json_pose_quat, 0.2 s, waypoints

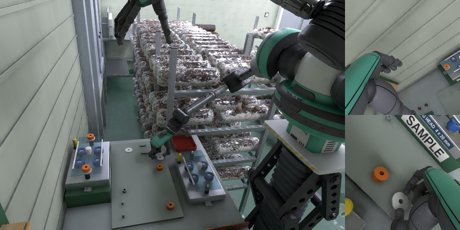R 434 -307 15, 0 1 -100, 97 25 1, 16, tips 17 24 107, 17 67 108, 6 44 65, -10 41 58, -21 41 53. L 533 -50 606, 0 0 -100, -100 0 0, 96, tips 15 12 123, 21 -106 124, 4 -106 125, -13 -107 122, -28 -104 102. Base. Camera 603 526 720, -22 -85 -48, -97 22 6
{"right": {"position": [0.434, -0.307, 0.015], "rotation": [0.001, -0.613, -0.790, -0.005], "gripper": 0.016, "thumb": [0.017, 0.024, 0.107], "index": [0.017, 0.067, 0.108], "middle": [0.006, 0.044, 0.065], "ring": [-0.010, 0.041, 0.058], "little": [-0.021, 0.041, 0.053]}, "left": {"position": [0.533, -0.050, 0.606], "rotation": [0.000, -0.707, 0.707, 0.001], "gripper": 0.096, "thumb": [0.015, 0.012, 0.123], "index": [0.021, -0.106, 0.124], "middle": [0.004, -0.106, 0.125], "ring": [-0.013, -0.107, 0.122], "little": [-0.028, -0.104, 0.102]}, "base": [0.000, 0.000, 0.000]}

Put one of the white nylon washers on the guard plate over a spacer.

{"right": {"position": [0.429, -0.299, 0.041], "rotation": [0.002, -0.539, -0.842, -0.005], "gripper": 0.001, "thumb": [0.017, 0.027, 0.105], "index": [0.018, 0.063, 0.106], "middle": [0.006, 0.045, 0.064], "little": [-0.021, 0.041, 0.052]}}
